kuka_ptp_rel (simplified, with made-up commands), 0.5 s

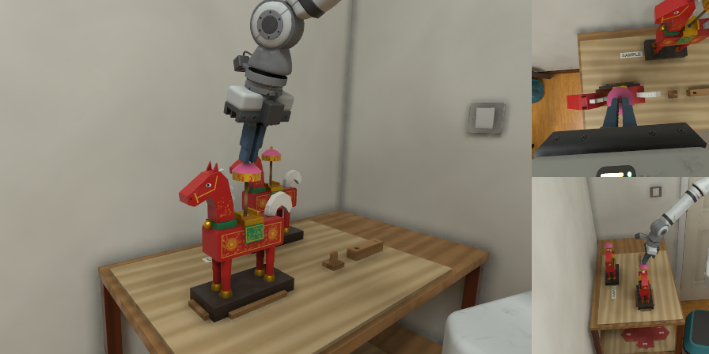R joints -39 15 110 -15 37 32, 500 309 1111, 35 8 -94, 29 -96 3, 7. Torso joints 554. Camera -80 515 1177, 91 -38 -17, -38 -92 2

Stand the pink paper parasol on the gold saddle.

PTP_REL {A1 -0.01, A2 -0.08, A3 0.19, A4 -0.06, A5 -0.17, A6 0.10}
GRIP(32.7)
